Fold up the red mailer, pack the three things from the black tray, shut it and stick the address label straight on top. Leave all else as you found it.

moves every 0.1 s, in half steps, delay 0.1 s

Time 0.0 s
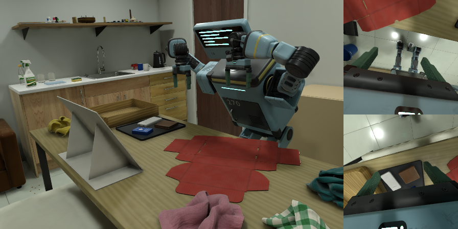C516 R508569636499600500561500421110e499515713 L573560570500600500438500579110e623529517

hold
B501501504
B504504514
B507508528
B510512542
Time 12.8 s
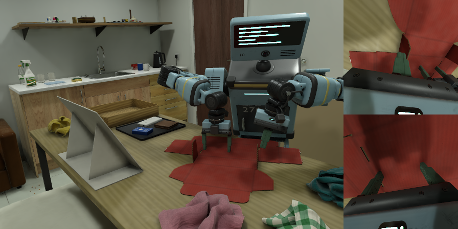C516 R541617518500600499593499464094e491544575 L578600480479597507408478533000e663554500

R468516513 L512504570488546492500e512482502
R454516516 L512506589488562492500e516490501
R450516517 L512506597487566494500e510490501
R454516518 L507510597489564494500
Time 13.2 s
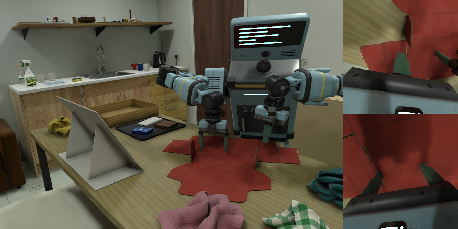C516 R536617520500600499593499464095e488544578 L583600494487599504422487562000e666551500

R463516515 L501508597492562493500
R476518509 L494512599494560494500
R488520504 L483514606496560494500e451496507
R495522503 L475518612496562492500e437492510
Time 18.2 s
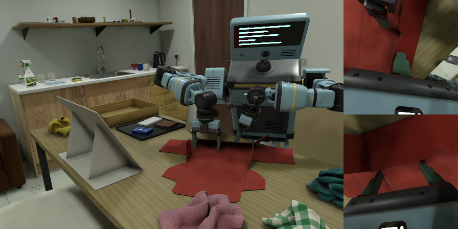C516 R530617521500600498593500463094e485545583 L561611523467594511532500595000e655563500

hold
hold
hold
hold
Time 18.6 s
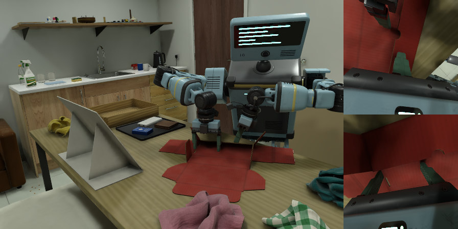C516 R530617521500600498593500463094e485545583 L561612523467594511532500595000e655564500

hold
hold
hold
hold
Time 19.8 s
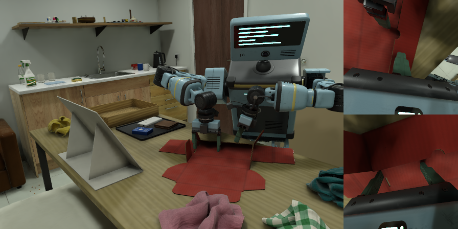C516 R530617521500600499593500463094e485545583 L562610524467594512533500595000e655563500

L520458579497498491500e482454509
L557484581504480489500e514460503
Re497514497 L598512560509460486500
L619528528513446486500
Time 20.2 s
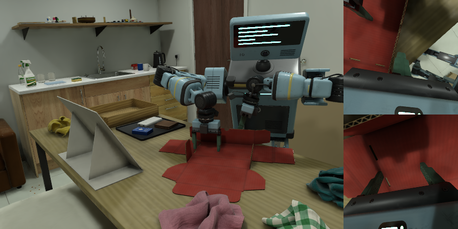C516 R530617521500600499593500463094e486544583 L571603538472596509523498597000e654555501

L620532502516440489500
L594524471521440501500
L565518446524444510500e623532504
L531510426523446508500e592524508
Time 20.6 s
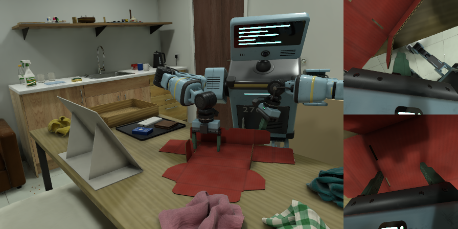C516 R530617521500600499593500463094e485545583 L593609536471595509481485597000e675558499

L506504420522446499500e544514507
L476502422519446494500e498506499
L453502433520446492500e464502494
L433502454517448493500e439496492
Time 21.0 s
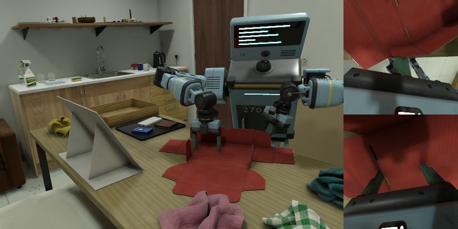C516 R530617521500600499593500463094e485545583 L592610520467594511445471578000e687561499

L421502478516450495500e426490494
L420500505516452495500
L429500529515454494500
L449500546512462496500
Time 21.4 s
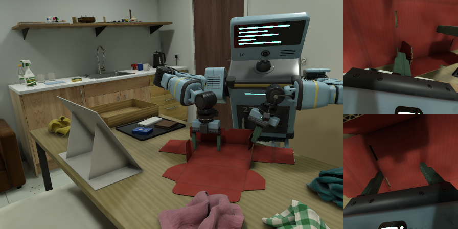C516 R530617521500600499593500463094e485545583 L577610518468594512419466549000e672560498

L468500552509470497500
L486502535506482500500
L496502507
L511502468
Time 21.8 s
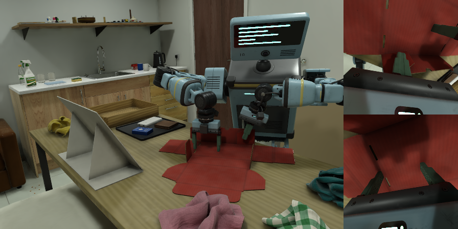C516 R530617521500600499593500463094e485545583 L571610527467594511411466531000e663558499

L527502437
L555500438
L571500452e576502500
L551500454496500494500e550490502
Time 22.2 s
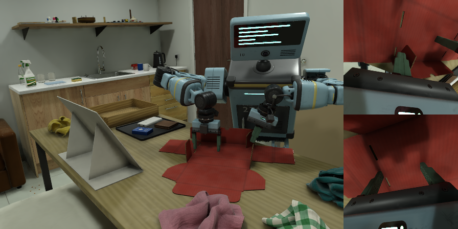C516 R530617521500600499593500463094e485545583 L581610515467594511411465531000e676560498

L515498444491500489500
L486498422486498480500
L474498396479498474500
L466496381477498473500e415470507
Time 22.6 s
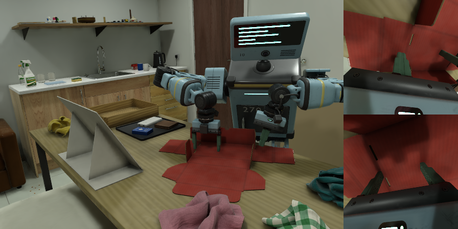C516 R530617521500600499593500463094e485545583 L581609499479598501408480533000e669556499

L463494378477498475500
L464494382481498481500
L464498395486498485500
L459502416
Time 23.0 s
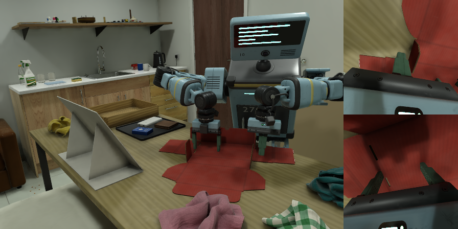C516 R530617521500600499593500463094e485545583 L574608475494599489406498533000e651554502

L450504441
L451506475
L456504504
L476504521e489492507
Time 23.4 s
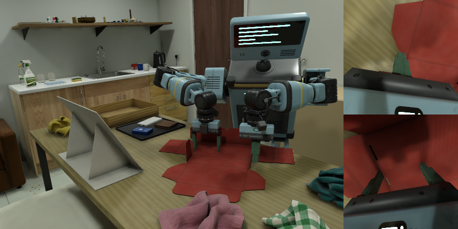C516 R530617521500600499593500463094e485545583 L565608469495599488406500533000e637556507

L495506526
L508498522498500499500
L506488519
L504480525500500500500
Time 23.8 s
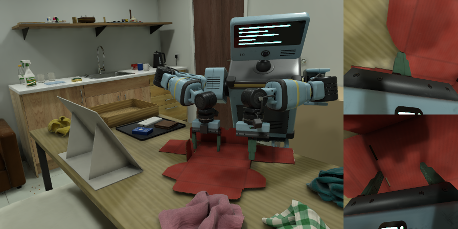C516 R530617522500600499593500464094e485545583 L565607473495599486406500533000e640554506

L505476529499500502500
L509474535497500501500
L512478540
L512484544500500500500
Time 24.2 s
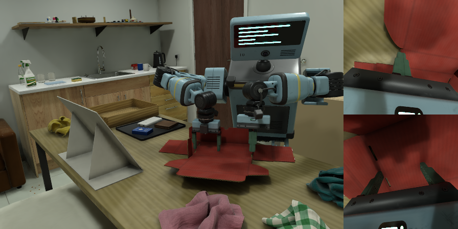C516 R530617522500600499594500465094e485545583 L567602478494598483405500533000e644551505

L512488546500500500500
L512496551500502500500
L512504551e520488498
L512514546501500498500
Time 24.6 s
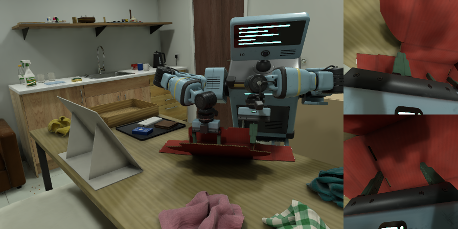C516 R530617522500600499594500465094e485545583 L570598488492598480406499533000e651546504

L512522540
L509526530503500499500
R497520503502502501460 L506528519503500499500
R499506510502500501460 L504530512
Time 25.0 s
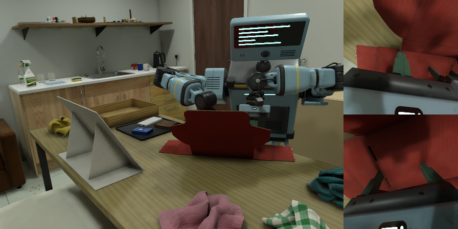C516 R530617522500600499594500465094e485546583 L571597494492597478406499533000e653545504

R502490520504496499460 L503530509
R503482528504494501470
R502480530500498500500
R498488531
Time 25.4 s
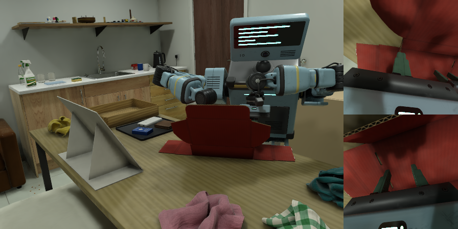C516 R531615527500600500595500467051e484544585 L572598495492597479406500533000e653545504

R486496529
R463500523
R441502518
R446504505
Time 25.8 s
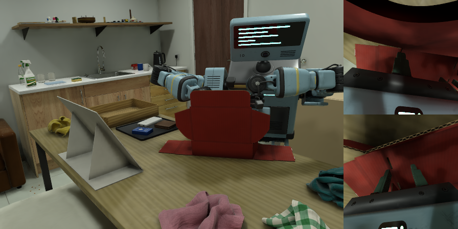C516 R526614533500600500594500467051e481544593 L572600495493598480406500533000e653546503

R461508485 L499512502
R474512459
R482516447502500501460
R496522463500500500460
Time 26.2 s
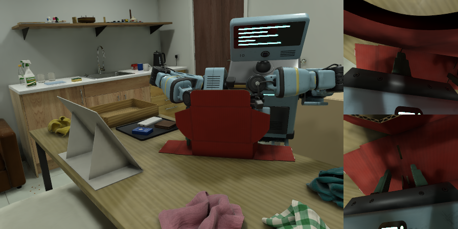C516 R517615528500600500594500467050e479546595 L572600495493598479406500533000e653546503

R506524483500500500460e504512482
R506516496500500500470e501510490
R500516500e499508497
hold
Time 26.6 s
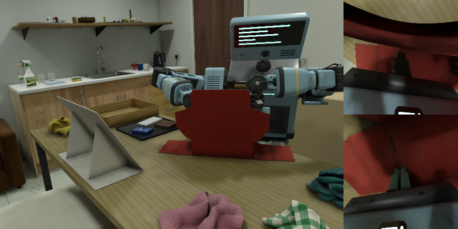C516 R518617524500600500594500467003e481547590 L572600495492598479406500533000e653545503

hold
L505496504501500498532
L511482512503500499500
L514482520507496498500
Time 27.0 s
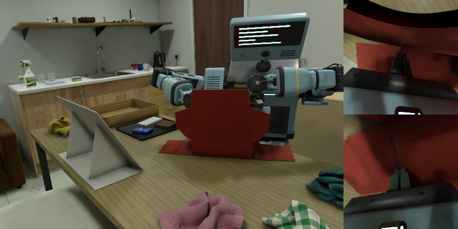C516 R518617524500600500595500468003e481547590 L573599496493598480406500533009e653545503

L514494526511492498500
L513504525514492496500
L511508523514492496500
L506520515
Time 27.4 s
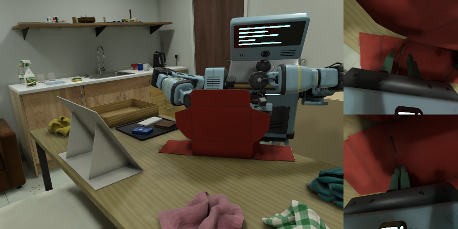C516 R518617524500600500595500468003e481547590 L577598502496599489404499527032e656545503

L500534506503498499500e499510497
L497546503e497514497
L495546503501500498468
L491534501
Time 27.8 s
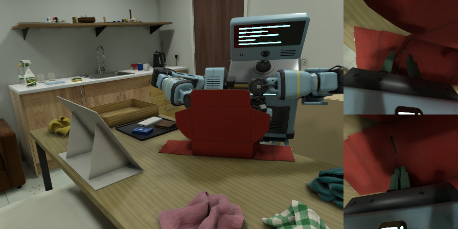C516 R518617524500600500595500468003e481547590 L577605503497599490404500526032e655547502

L489520502
R497514501 L491510501
R496510501 L497510497
R492510493 L499510489500500500500
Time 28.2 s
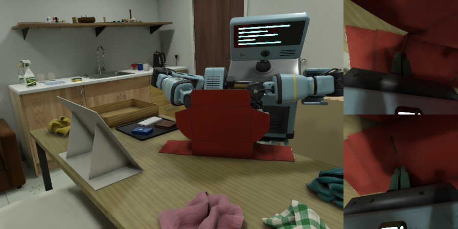C516 R518617524500600500595500468003e481546590 L574608504497599490404500527002e653550502

R486510485500506500500 L492510478
R475510468500508500500 L481510458501502498500
R465510452500510500500 L470510439501504498500
R457510439500514500500 L460510419500508500500
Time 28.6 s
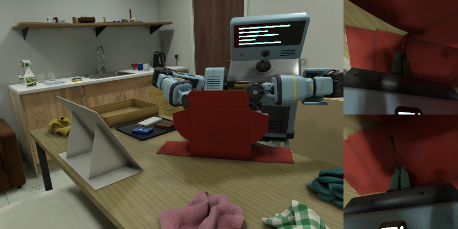C516 R515617518500600500594500466003e483547587 L570608497497599490405500530003e649552503

R453510432500516500500e516516465 L455508409500508500500e449514512
R454510436497514501500 L456508411498508499500e439512519
R459510446497514501500 L460506423498506499500e442514523
R469510460 L471506442498504499500
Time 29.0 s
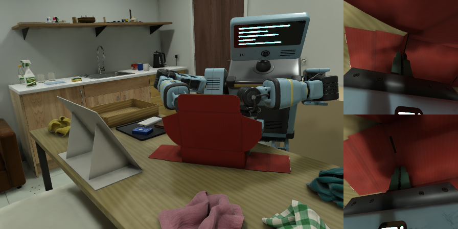C516 R508617507500600501592500460003e486548580 L562609482496600491407500537003e640554506

R477510473497508501500 L484504459498502499521
R486512487 L494502475
R496514494 L497494491
R498516499 L503470499
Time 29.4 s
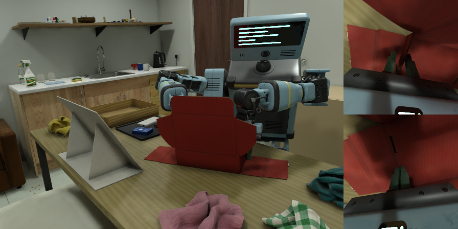C516 R505617503500600501590500457003e488550577 L559609476496600491408500538024e633556509

L509450499
L513442498
L520448498500500500476
L541472491
